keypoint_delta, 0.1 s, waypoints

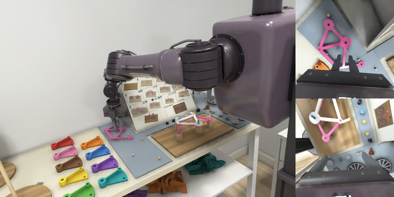R 282 462 1012, -12 99 -3, -23 0 97, 110. L -219 530 973, 0 100 0, 97 0 -23, 24. Base. Camera 1376, -5 37 93, 99 13 0

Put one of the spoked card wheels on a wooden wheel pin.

R567513555547501513487502491 L500500500499501499499501500 B500500500
